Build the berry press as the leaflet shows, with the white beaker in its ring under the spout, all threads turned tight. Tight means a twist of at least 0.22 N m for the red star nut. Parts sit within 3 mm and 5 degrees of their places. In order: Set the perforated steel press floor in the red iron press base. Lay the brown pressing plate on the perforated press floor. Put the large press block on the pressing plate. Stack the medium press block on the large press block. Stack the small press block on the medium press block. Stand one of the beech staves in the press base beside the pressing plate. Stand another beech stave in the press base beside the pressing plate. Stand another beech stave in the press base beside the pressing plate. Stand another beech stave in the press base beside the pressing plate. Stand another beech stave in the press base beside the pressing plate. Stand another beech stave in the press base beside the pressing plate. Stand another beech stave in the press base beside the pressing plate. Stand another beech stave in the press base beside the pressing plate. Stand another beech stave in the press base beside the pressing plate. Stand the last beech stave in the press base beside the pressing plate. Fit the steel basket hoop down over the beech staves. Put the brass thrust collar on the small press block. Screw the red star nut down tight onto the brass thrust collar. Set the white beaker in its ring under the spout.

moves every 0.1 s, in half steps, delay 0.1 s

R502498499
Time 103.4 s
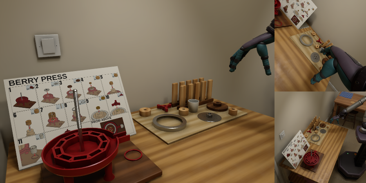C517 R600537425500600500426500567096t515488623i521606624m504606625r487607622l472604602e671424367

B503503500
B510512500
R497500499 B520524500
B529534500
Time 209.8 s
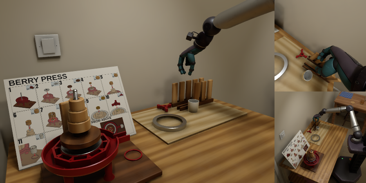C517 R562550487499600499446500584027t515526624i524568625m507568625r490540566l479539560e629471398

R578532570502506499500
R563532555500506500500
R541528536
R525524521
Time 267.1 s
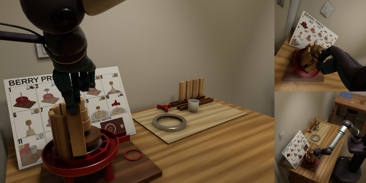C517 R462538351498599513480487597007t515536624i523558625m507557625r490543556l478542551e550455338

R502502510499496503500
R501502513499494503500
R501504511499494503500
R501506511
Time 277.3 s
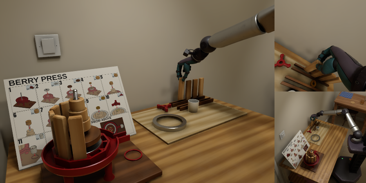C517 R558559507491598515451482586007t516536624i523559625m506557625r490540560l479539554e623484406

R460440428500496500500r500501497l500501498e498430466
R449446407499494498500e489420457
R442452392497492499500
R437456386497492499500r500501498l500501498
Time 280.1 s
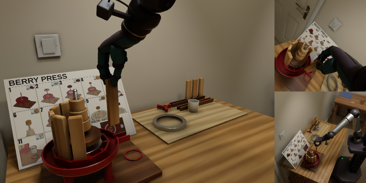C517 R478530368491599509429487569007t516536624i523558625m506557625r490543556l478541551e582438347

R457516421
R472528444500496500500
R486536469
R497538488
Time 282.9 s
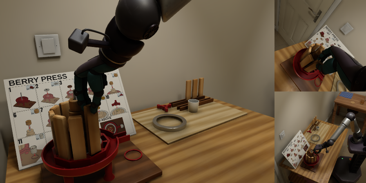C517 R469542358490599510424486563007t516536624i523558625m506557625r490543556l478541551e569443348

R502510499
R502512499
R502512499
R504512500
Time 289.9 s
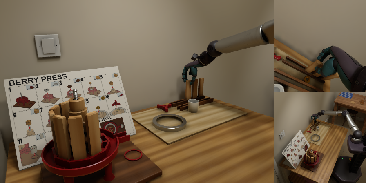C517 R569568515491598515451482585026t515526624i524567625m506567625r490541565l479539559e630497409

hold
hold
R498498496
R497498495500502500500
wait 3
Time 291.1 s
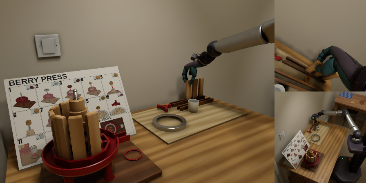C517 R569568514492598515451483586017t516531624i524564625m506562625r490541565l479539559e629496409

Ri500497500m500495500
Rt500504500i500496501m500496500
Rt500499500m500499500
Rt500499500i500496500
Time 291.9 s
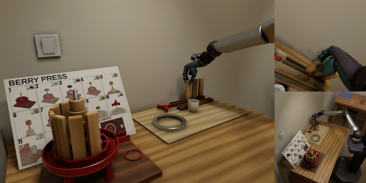C517 R569568514492598515451483586008t515535624i524558625m506557626r490541565l479539558e629496409

R501482497r500500497l501500497
R500464496r500500497
R497448495i499491497l500500498
R495436489500498500500r500500497l500500498
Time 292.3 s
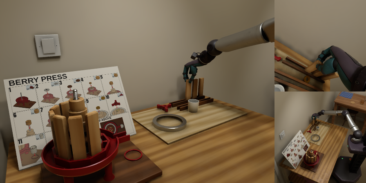C517 R569563514492598515451483586007t515536624i523558625m506557625r490541561l479539555e629493408

R481434469500494500500
R468438444500488500500r500501497l500501498e515448475
R451444417500484500500e519440469
R439448400499480498500e517438466
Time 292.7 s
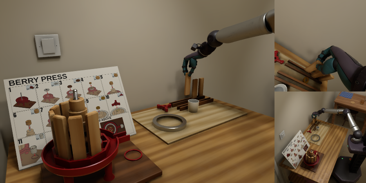C517 R565554508491598515448482583007t515536624i524558625m506557625r490541558l479540553e631484404

R435454391499480498500r500501498l500501499
R430458387497478499500
R432464386498478501500
R430468385498478501500
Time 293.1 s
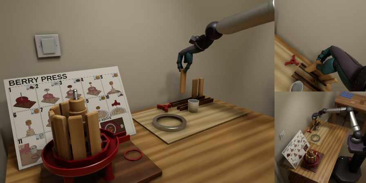C517 R552545487490599513436483575007t515536624i524558625m506557625r490542556l478541551e633473397

R430470385498480501500
R429472383497480499500e489452467
R429474383499480498500e488456468
R430474385499480498500e484460470
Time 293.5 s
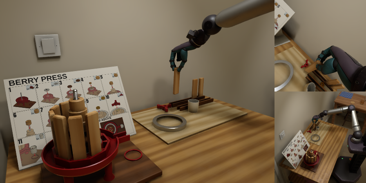C517 R541541469489599511429484568007t515536624i524558625m506557625r490542556l478541551e631463391

R430476385498480501500e479460468
R430478385498480501500e475462470
R429478383498480501500e473464470
R431480382499480498500e470468472
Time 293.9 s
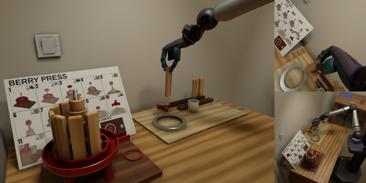C517 R528537449487599510421484559007t515536624i524558625m506557625r490542556l478541551e626456385

R431480382499480498500e468470473
R431482384499480498500e464472475
R430482385498480501500e462474475
R430484385498478501500
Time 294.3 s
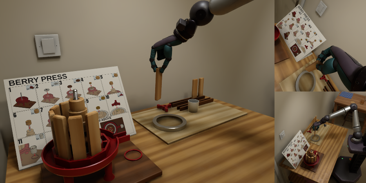C517 R515534429487599508414485549007t515536624i524558625m506557625r490542556l478541551e620450380

R430486385498478501500
R431486382499480498500
R429486383499480498500
R429488383499480498500
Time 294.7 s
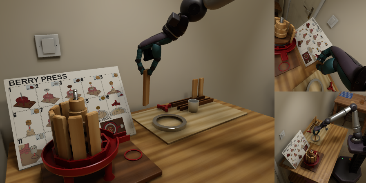C517 R502531408487599506408486538007t515536624i524558625m506557625r490542556l478541551e612446375

R430492385500478500500e448492488
R431494384500478500500e446496492
R431496384500478500500e442500494
R432498386498478501500
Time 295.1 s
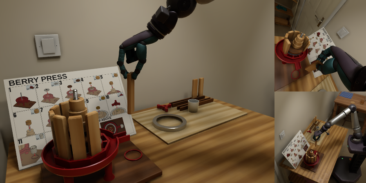C517 R489530388487599504404487525007t515536624i524558625m506557625r490542556l478541551e602445373

R436504395498478501500
R446512410500480500500
R462524436500486500500
R479534459
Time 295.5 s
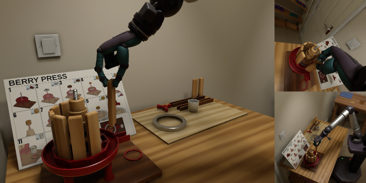C517 R477532369487599502402487512007t515536624i524558625m506557625r490542556l478541551e591446372

R491536480
R498532492
R503520497
R504510500
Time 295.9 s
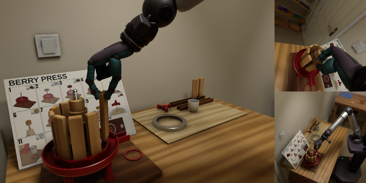C517 R476538366487599501401487511007t515536624i524558625m506557625r490542556l478541551e587446370

hold
hold
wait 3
R503498503
hold
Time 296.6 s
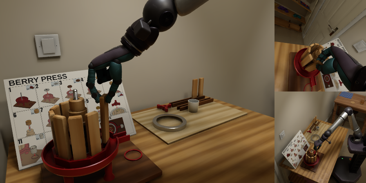C517 R476539366487599501401487511007t515536624i524558625m506557625r490542556l478541551e587446370

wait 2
Rt500520493i498492497r499501500l500501499
R500502500499498498500
R495504498501494497500
R490506498501492497500
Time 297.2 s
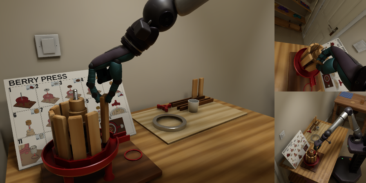C517 R476539366488599501401488510007t515536624i523558625m506557625r489543556l478542551e586447372

R490506498501492497500
R493506499499492498500
R497508499
R502510499
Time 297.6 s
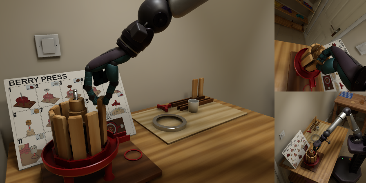C517 R474540366489599501401489505007t515536624i523558625m506557625r489543556l478542551e585450376

R502512499
R504512498
R502512499
R502512499e495504503
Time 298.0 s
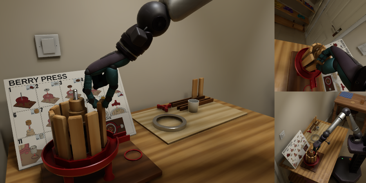C517 R474543366489599501401489505007t515536624i523558625m506557625r489543556l478542551e584451376

R503512501e493504503
R504512500e494504501
R504512500e492502497
R502512499e492502497
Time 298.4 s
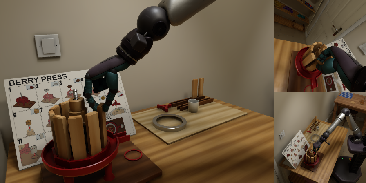C517 R474545366489599501401489505007t515536624i523558625m506557625r489543556l478542551e583451376

R502510499e490502498
R502508499e493502499
Re496500500
R503498501
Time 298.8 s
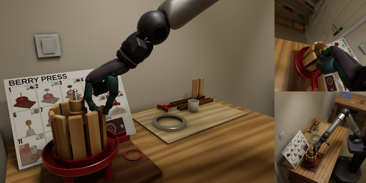C517 R474547366489599501401489505007t514536624i523558625m506557625r489543556l478542551e582451376

hold
hold
hold
hold
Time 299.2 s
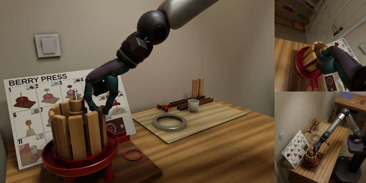C517 R474547366489599501401489505007t514536624i523558625m506557625r489543556l478542551e582451376

hold
R504500498t501515494i499494498m500492496
R504498498t500505499i500498500m500497499
R504486498t500499500i500501500m500501500
R503470503t500497500i500503500m500503500
R512458517500502500500t500496500i500505500m500505500
R524456533501506502500t500491500i500510500m500510500r500498503l501498504
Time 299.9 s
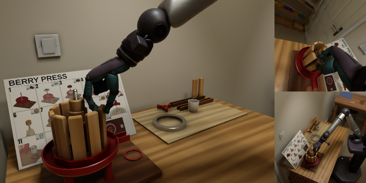C517 R474544366489599501401489505012t515533625i523560625m506559626r489543556l478542551e584451377

R545462559501512502500t500493500i500506500m500508500r501497504l500499503
R562470582501518502500r500498506l501498506
R572480599500520500500t500499500m500501500
R577488605498522501500r500500502l500499502e576500516
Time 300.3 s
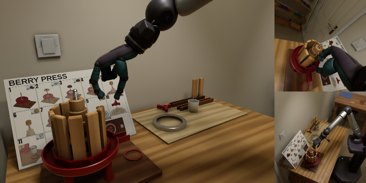C517 R483537380488599502402488514027t514526624i523567625m506568625r490540562l478540556e595448377

R577492610498522501500r500500502l500500502
R579496609501522502500r500500502
R579498609501520502500r500500502
R578502607501520502500r500500502l501500502
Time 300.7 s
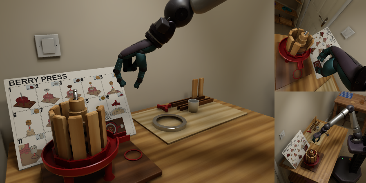C517 R495537397488599503404487526026t514526625i523567625m506568626r490540564l478540558e608449379

R579502609500520500500r500500502
R577504610500520500500e561522523
R579506609500520500500e559526523
R578508607501520502500e557528522
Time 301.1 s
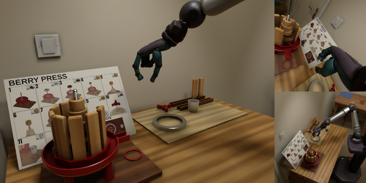C517 R509537416488599505408487537026t514526625i523567625m506568626r490540566l479539559e619452383

R578508607501520502500
R576508608503518501500
R578510607501520502500
R578512607501520502500
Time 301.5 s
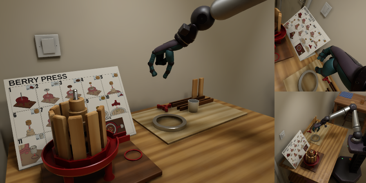C517 R524539438487599507414486549026t514526625i523567625m506568626r490540566l479539559e628458387

R578512607500520500500
R576512608502520499500e535540524
R575514606502520499500e533542524
R575514606503520501500e529544524
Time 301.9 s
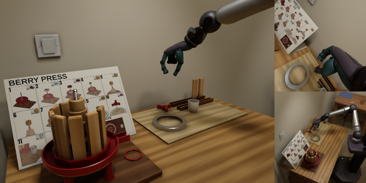C517 R536541455488599508420486558026t514526625i523567625m506568626r490540566l479539559e635465391

R577514605501518502500e524544524
R577516605501518502500e520544524
R575516606503520501500e514546526
R575518606503520501500
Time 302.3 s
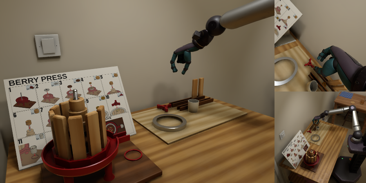C517 R549544475488599510427485567026t514526625i523567625m506568626r490540566l479539559e639473395

R575520606503520501500
R577522605502520499500
R574522605502522499500
R574524603503522501500
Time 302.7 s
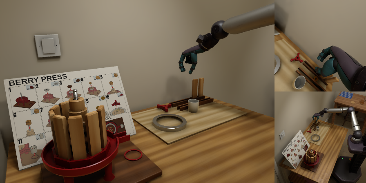C517 R563548494489599512436484575026t514526625i523567625m506568626r490540566l479539559e639482401

R571526602503522501500e485564533
R568530596503520501500
R560530583503518501500
R547530564502516499500
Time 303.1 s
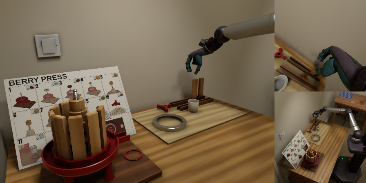C517 R575553512490599513446483583026t514526625i523567625m506568626r490540566l479539559e636494406

R533526542
R518522525502506499500
R509514511
hold
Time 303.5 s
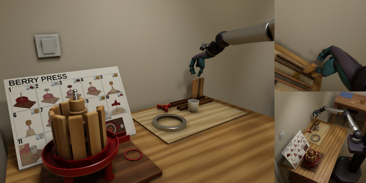C517 R581559521491599514451483586026t514526625i523567625m506568626r490540566l479539559e633499409

hold
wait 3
R498496496
R497494495
hold
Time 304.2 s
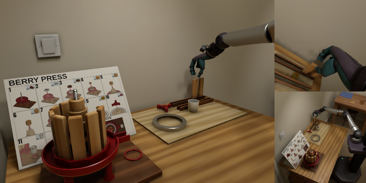C517 R581559521491598515451483586026t514526625i523567625m506568626r490540566l479539559e633499409

hold
hold
R499508498
R499518498
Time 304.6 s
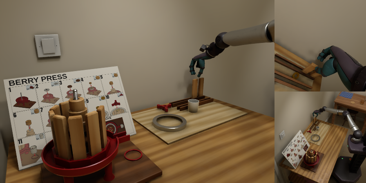C517 R581559520491598515451483586026t514526625i523567625m506568626r490540566l479539559e633499409

R498532496
R499540498
R498538496
R499530498
